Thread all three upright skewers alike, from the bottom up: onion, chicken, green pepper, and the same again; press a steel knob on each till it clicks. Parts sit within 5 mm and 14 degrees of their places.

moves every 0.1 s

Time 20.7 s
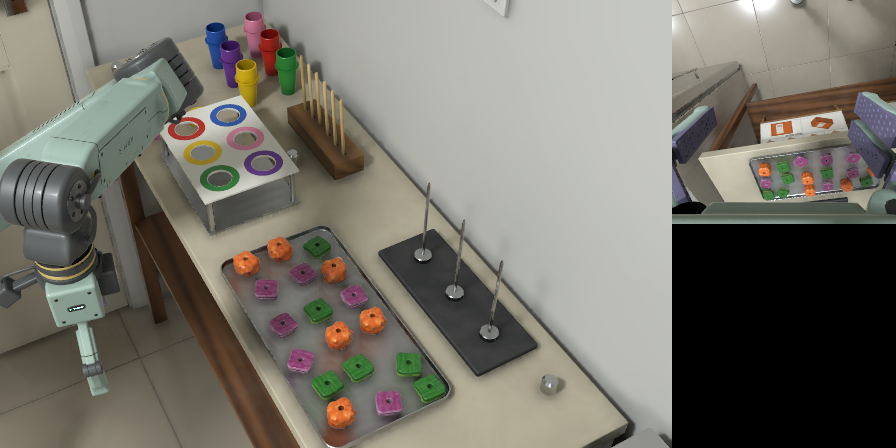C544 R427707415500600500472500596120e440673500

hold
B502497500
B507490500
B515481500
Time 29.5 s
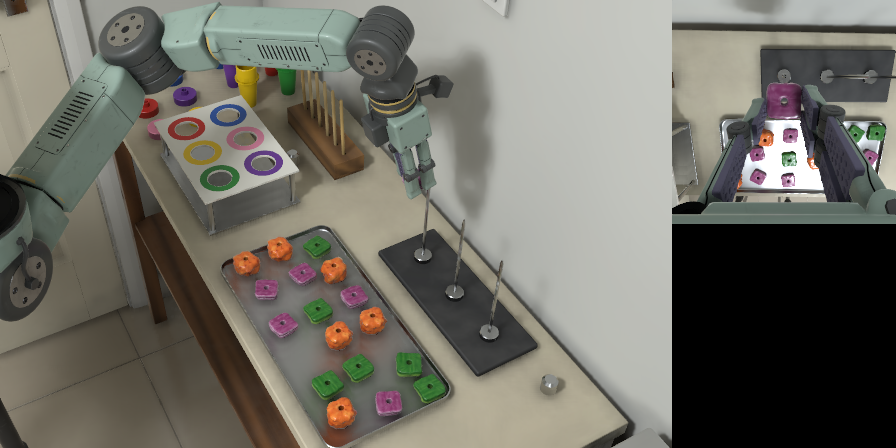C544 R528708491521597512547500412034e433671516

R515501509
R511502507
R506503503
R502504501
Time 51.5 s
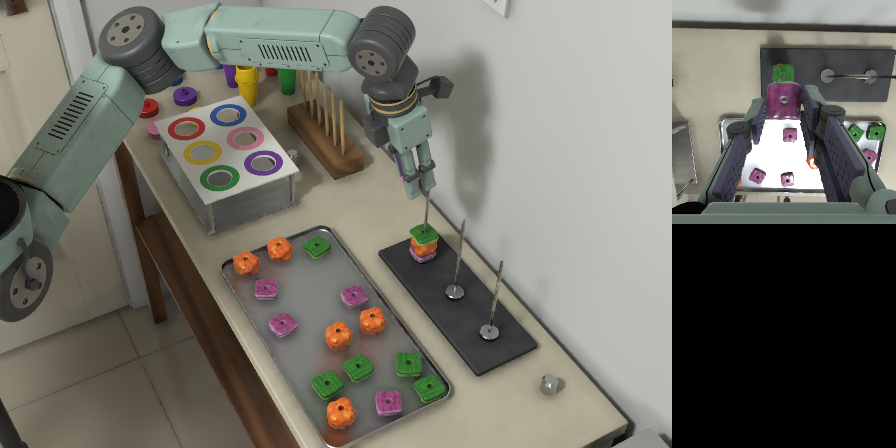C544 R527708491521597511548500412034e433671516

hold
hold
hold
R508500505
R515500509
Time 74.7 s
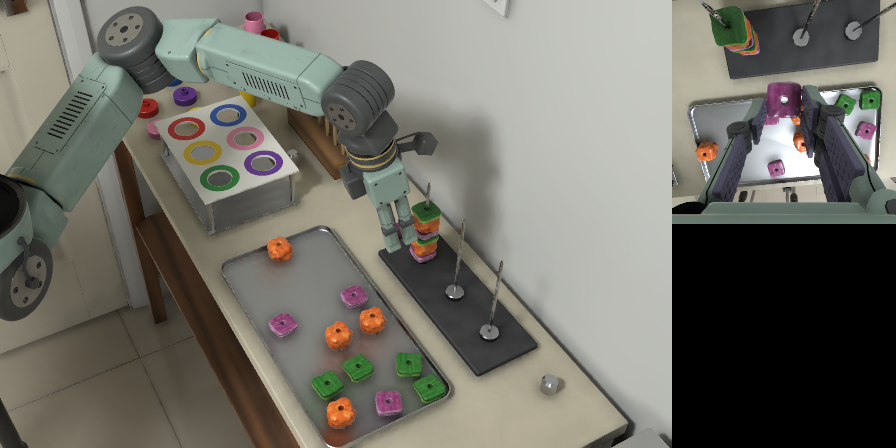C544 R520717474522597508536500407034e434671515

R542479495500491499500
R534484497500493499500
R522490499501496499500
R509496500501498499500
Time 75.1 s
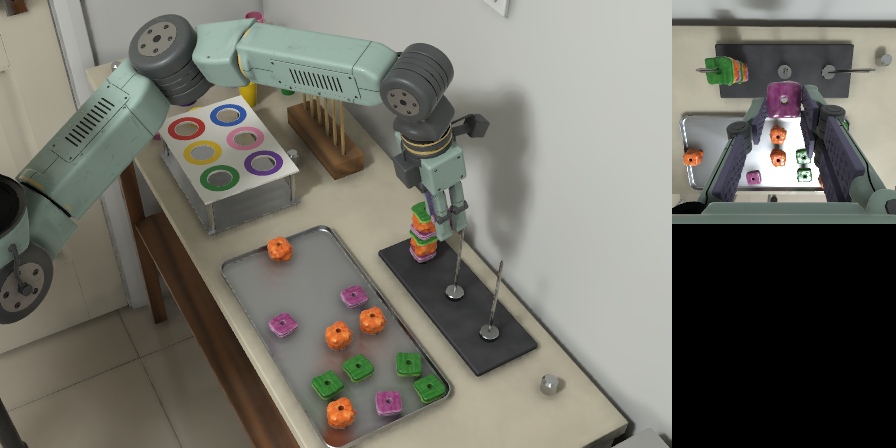C544 R537709471520597511547500412034e446668505

hold
hold
hold
hold
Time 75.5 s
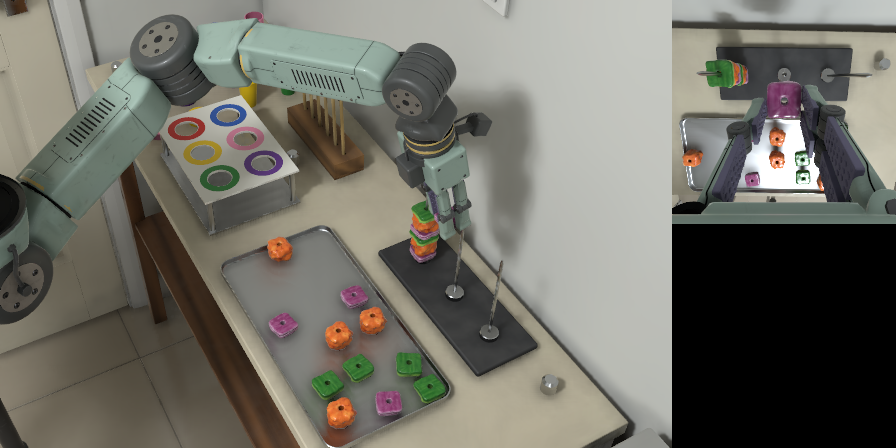C544 R537708471521597511548500412034e446668505

R500501501
hold
hold
hold
R508500505
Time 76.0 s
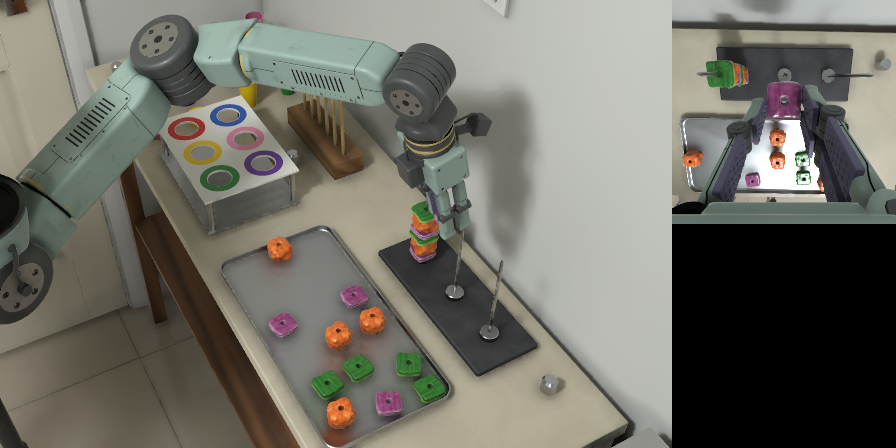C544 R537709471521597511547500412034e446668505

R515500509
R515501508
R509502505
R504503502
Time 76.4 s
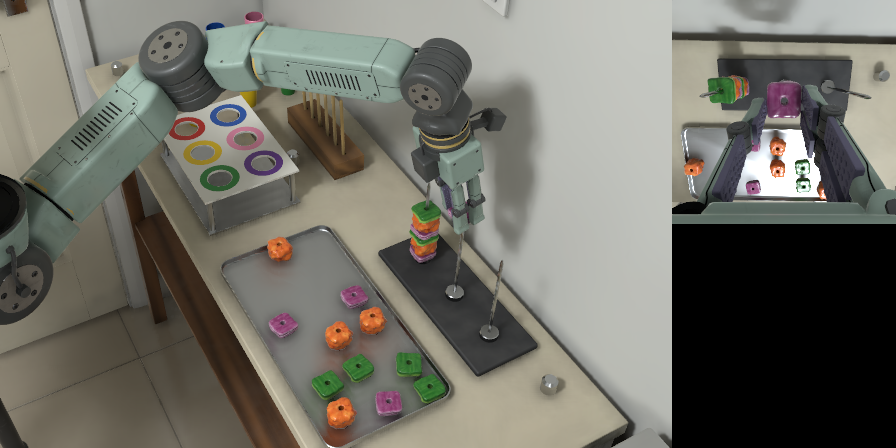C544 R543709475521597511547500412034e449669503

R501505500
R500507500
R500511500
R500519500
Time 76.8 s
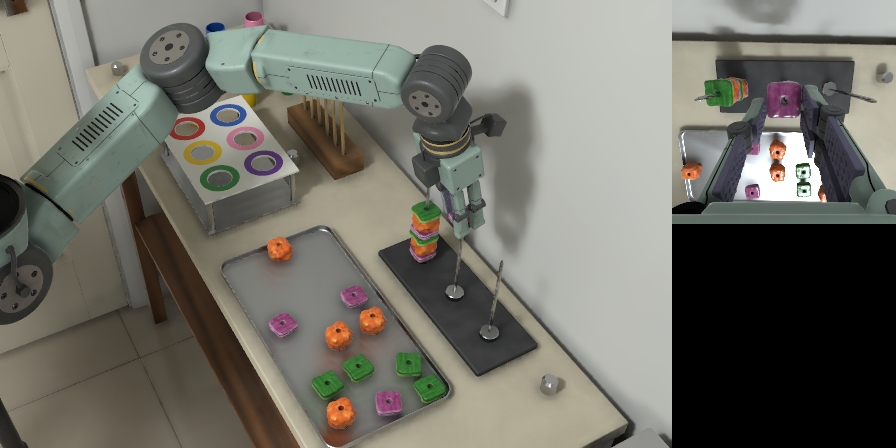C544 R543712474521597511547500412034e449670504

R500529501
R500539501e501521509
R500547501
R499551501
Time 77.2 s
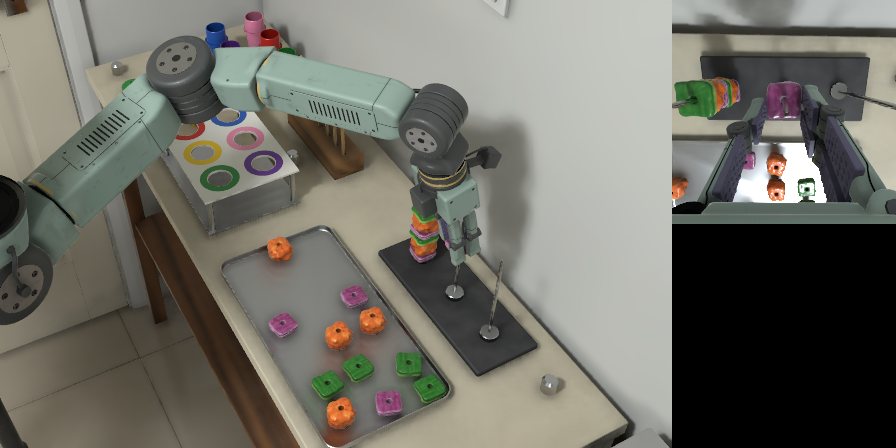C544 R543728475521597511547500412034e449678507

R499550500
R499542500
R500534501
R500520501
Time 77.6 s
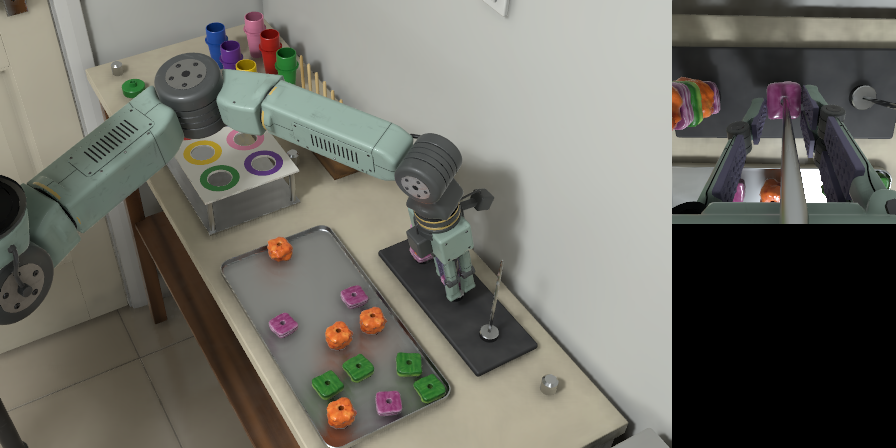C544 R543745474521597511547500412034e450687510

R500509501
hold
hold
hold
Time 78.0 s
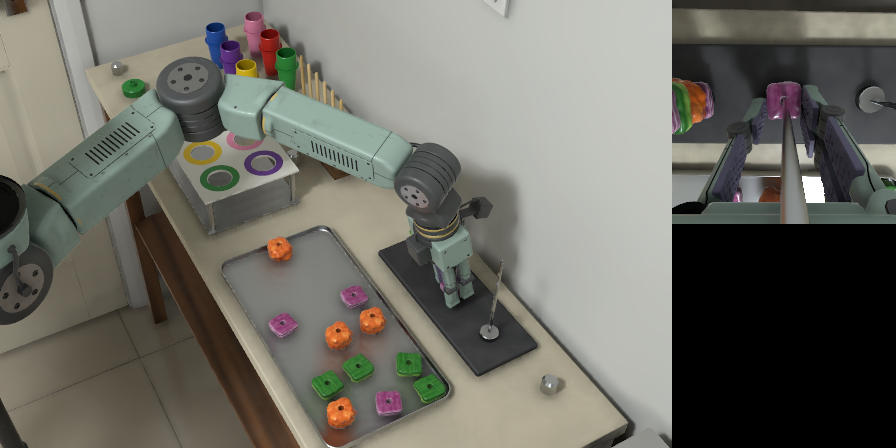C544 R543748474521597511547500412034e450688510

R500500501500500500510
hold
R500500500
hold
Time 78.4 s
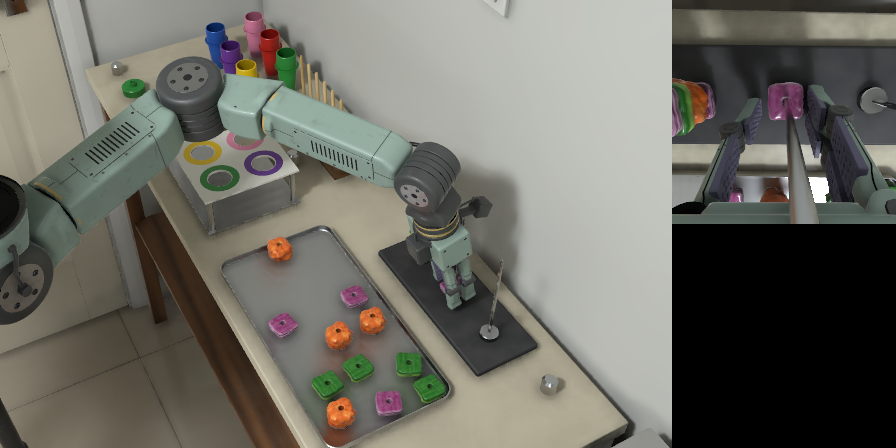C544 R543749475521597511547500412044e450688510

R499491499
R498476499
R489470494
R475476487
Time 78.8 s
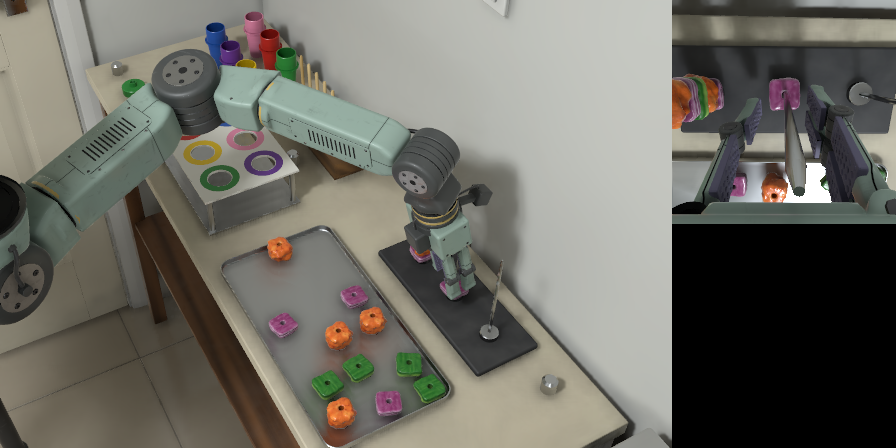C544 R541741474521597511547500412044e448683510

R463490482500503501500
R457500482500509501500
R456508484500514500500
R456512485500516500500
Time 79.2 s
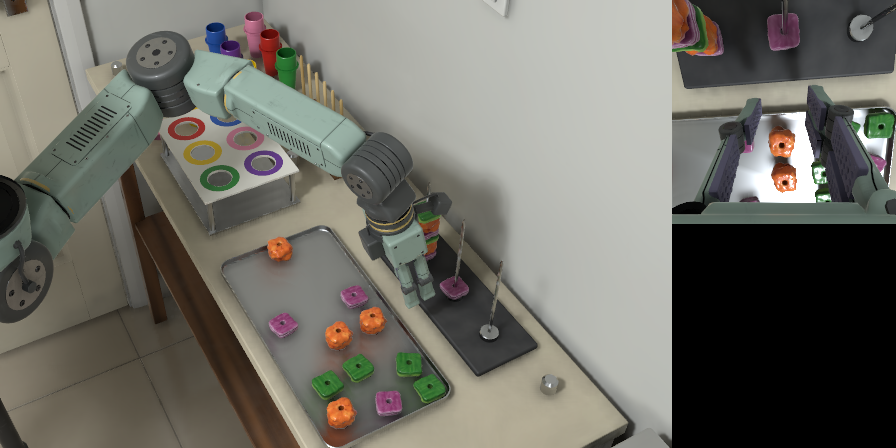C544 R527739467522597510540500408044e439681516

R461512487500514501500
R471509491499511501500
R482506494499507501500
R492503498
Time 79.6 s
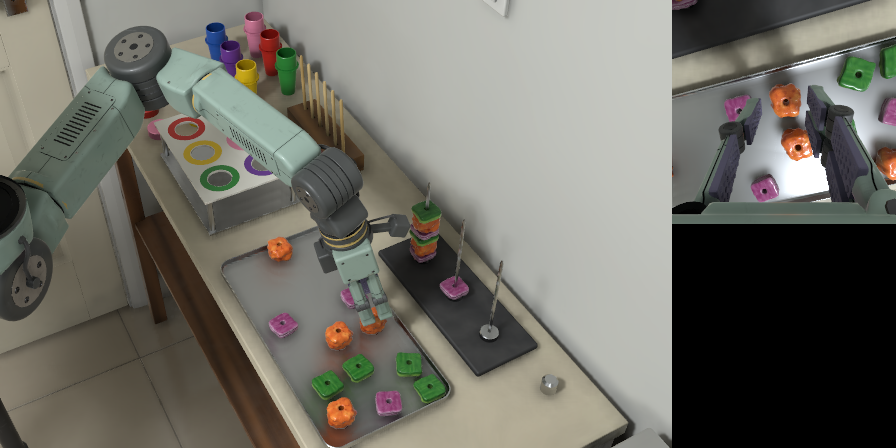C544 R512743463524597505522500402044e431682521

R498501499
hold
hold
R500502499500498500500
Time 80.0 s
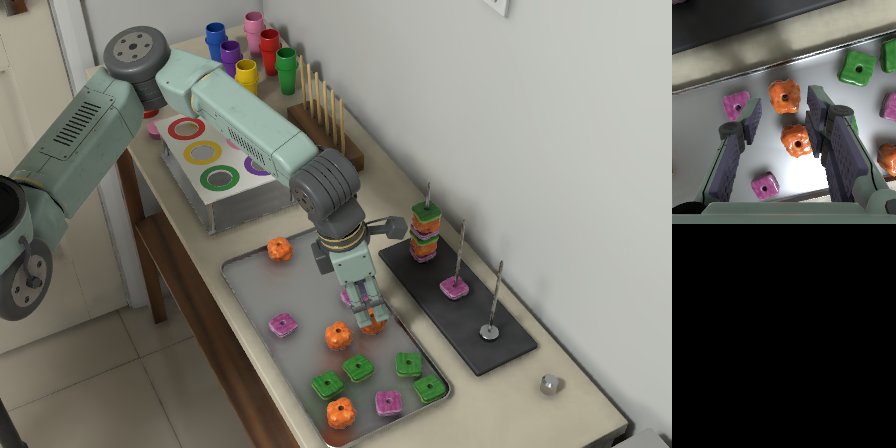C544 R511743462523597505521500402044e431682521

R501504498500496500500
R501509499500496500500
R500513500
R499515499
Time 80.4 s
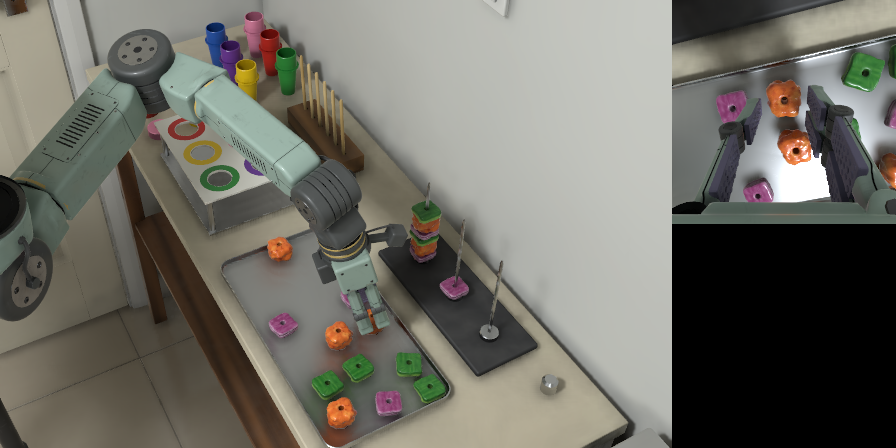C544 R511748462523597506526500403044e432683521

R500514499
R500510500
R500507500
hold
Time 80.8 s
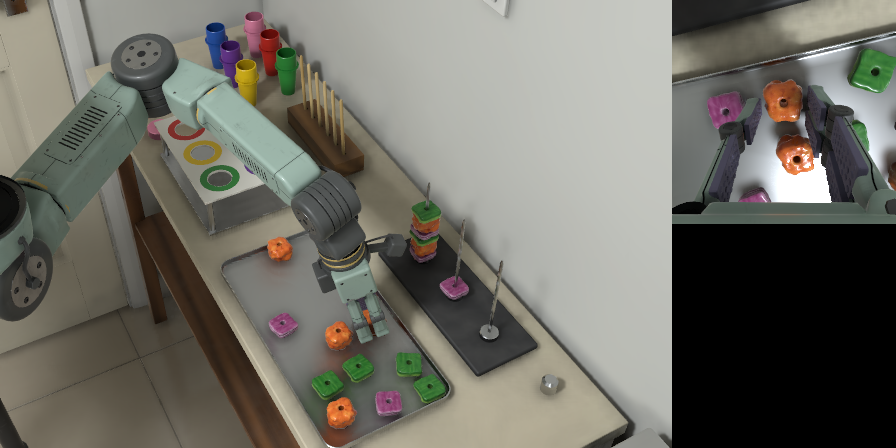C544 R511752462523597506526500403044e433685521

hold
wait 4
R500499500
hold
hold
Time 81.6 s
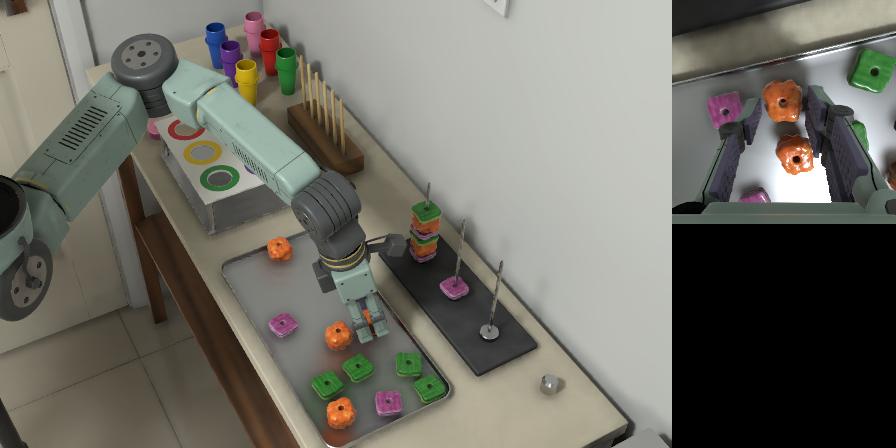C544 R511751462523597506526500403044e433685521

hold
R500500500500500500488
hold
hold
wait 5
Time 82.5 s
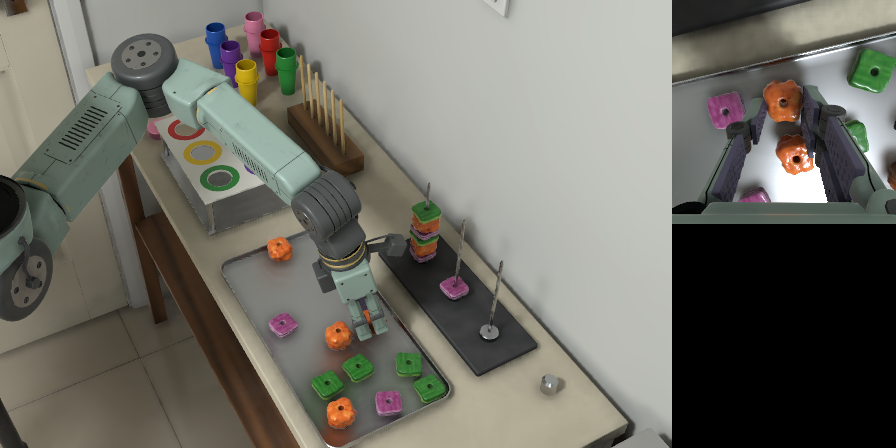C544 R511751462523597506526500403035e433685521

hold
hold
R500491501500499500500
R501475501e499492498
